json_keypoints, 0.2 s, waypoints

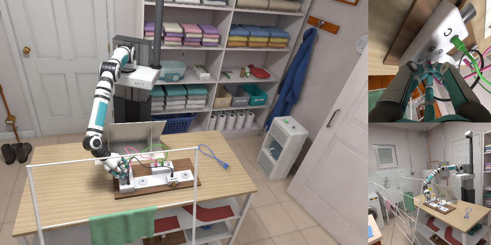R 726 226 87, -11 59 -80, -14 79 60, 9, tips 0 -11 145, 10 -3 145, 10 10 146, -8 9 146, -10 -3 145. Base. Camera 1595 550 1096, -82 -5 -57, -14 98 12
{"arm": {"points": [738.8, 155.4, 183.3, 727.9, 215.1, 78.7, 723.7, 237.8, 96.1], "thumb": [0.0, -11.4, 145.3], "index": [9.5, -3.2, 145.2], "middle": [9.9, 9.7, 145.9], "ring": [-7.9, 9.4, 145.7], "little": [-10.1, -3.2, 145.0]}, "base": [0.0, 0.0, 0.000]}

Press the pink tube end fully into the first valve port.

{"arm": {"points": [738.9, 156.1, 179.1, 727.3, 219.1, 77.1, 724.4, 234.9, 89.1], "thumb": [0.0, -8.1, 143.7], "index": [4.8, -2.2, 142.8], "middle": [4.2, 5.2, 142.5], "ring": [-3.2, 5.1, 142.7], "little": [-6.0, -1.3, 142.8]}, "base": [0.1, 0.0, 0.000]}
